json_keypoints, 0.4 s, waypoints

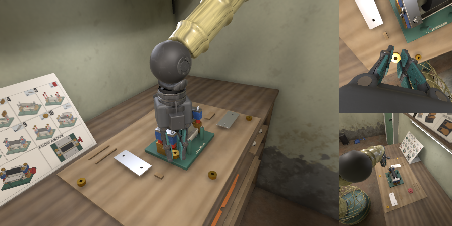R 689 -72 124, 0 1 -100, -81 -58 -1, 20. Base. Camera 519 302 464, 38 -79 -48, -91 -40 -5
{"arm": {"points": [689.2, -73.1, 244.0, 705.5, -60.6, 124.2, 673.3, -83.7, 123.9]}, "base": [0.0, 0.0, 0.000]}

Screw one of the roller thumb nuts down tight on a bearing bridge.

{"arm": {"points": [717.2, -126.0, 292.1, 720.8, -111.1, 172.1, 712.6, -140.2, 172.1]}, "base": [0.1, 0.0, 0.000]}
